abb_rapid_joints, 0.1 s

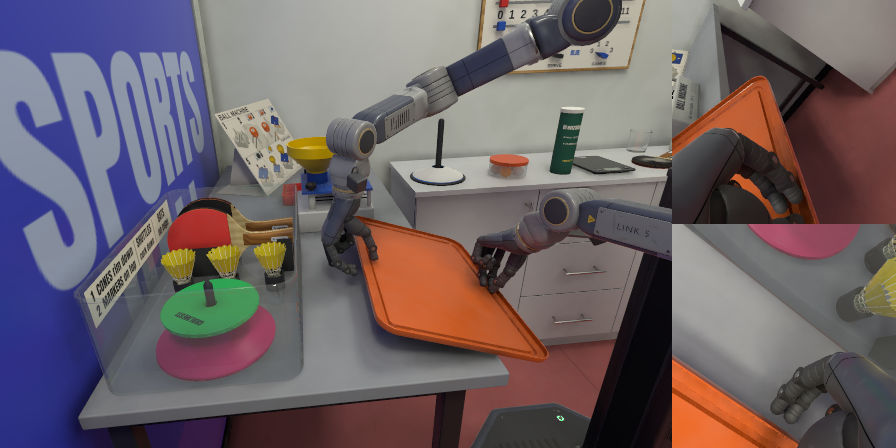R joints 16 63 -86 57 61 -76 44, 526 -77 59, -53 1 -84, 84 -2 -53, 32, tips 15 24 124, 23 70 126, 7 70 125, -10 40 66, -21 39 59. L joints 63 24 -135 101 11 -43 -18, 266 -63 -6, 29 1 -96, -4 100 -1, 6, tips 15 -36 125, 24 -57 125, 6 -57 126, -10 -41 66, -22 -39 60. Torso joints 689. Base. Camera 624 585 435, -7 -91 -40, -100 9 -3
T_ROB_R: MoveAbsJ [16.3,63.3,-85.5,57.3,61.5,-76.1,44.3], vmax, fine, tool0;
T_ROB_R: g_MoveTo 31.7;
T_ROB_R: Set_thumb [15.1,23.6,124.4];
T_ROB_R: Set_index [23.4,70.3,125.8];
T_ROB_R: Set_middle [6.7,70.4,125.4];
T_ROB_R: Set_ring [-9.6,40.3,65.9];
T_ROB_R: Set_little [-21.5,38.7,59.1];
T_ROB_L: MoveAbsJ [63.2,24.3,-135.3,100.8,10.8,-43.0,-17.7], vmax, fine, tool0;
T_ROB_L: g_MoveTo 6.0;
T_ROB_L: Set_thumb [15.2,-36.1,124.7];
T_ROB_L: Set_index [23.7,-57.0,125.3];
T_ROB_L: Set_middle [6.4,-57.1,125.5];
T_ROB_L: Set_ring [-9.7,-40.5,66.0];
T_ROB_L: Set_little [-21.7,-38.6,60.0];
Set_torso [688.9];
Set_base [0.0,0.0,0.0];

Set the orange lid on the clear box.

T_ROB_R: MoveAbsJ [11.2,64.7,-83.8,46.4,70.8,-81.4,36.9], vmax, fine, tool0;
T_ROB_R: Set_thumb [15.3,23.6,124.4];
T_ROB_R: Set_middle [6.7,70.4,125.3];
T_ROB_R: Set_ring [-9.7,39.5,66.1];
T_ROB_R: Set_little [-21.3,38.7,59.1];
T_ROB_L: MoveAbsJ [63.2,24.3,-135.3,100.8,10.9,-43.1,-17.7], vmax, fine, tool0;
T_ROB_L: g_MoveTo 6.5;
T_ROB_L: Set_thumb [15.0,-35.9,124.7];
T_ROB_L: Set_index [24.3,-57.6,125.8];
T_ROB_L: Set_middle [6.4,-58.1,124.5];
T_ROB_L: Set_ring [-9.7,-40.6,66.0];
T_ROB_L: Set_little [-21.0,-39.1,59.6];
Set_base [0.1,0.0,0.0];
